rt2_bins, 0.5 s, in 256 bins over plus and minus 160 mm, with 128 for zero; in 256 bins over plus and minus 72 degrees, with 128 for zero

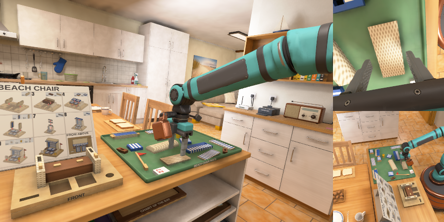R 529 207 854, 0 0 -100, -91 -41 0, 64. Base. Camera -127 427 1136, 95 -24 -18, -22 -97 9

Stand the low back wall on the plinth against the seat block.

0 127 129 110 128 128 126 106 128 128 128
